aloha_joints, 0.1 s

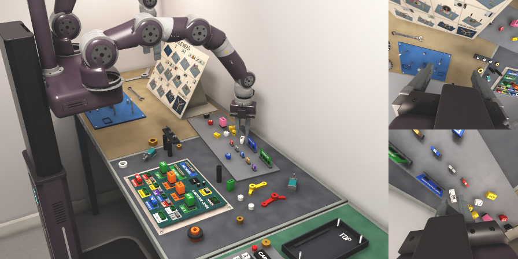R joints 9 75 10 59 1 36 124, 557 -268 56, 0 1 -100, -72 70 1, 27. L joints -7 16 15 117 0 31 7, 387 147 289, 0 0 -100, 0 -100 0, 94. Torso joints 916. Base. Camera -301 -1407 846, 43 76 -48, 86 -51 -3
[-0.127, 0.288, 0.262, 2.046, 0.000, 0.545, 0.127, 1.00, 0.162, 1.309, 0.166, 1.035, 0.013, 0.633, 2.168, 0.28, 0.916, 0.000, 0.000, 0.000]

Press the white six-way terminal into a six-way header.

[-0.127, 0.288, 0.263, 2.046, 0.000, 0.545, 0.127, 1.00, 0.161, 1.357, 0.162, 0.998, 0.013, 0.626, 2.168, 0.28, 0.916, 0.000, 0.000, 0.000]
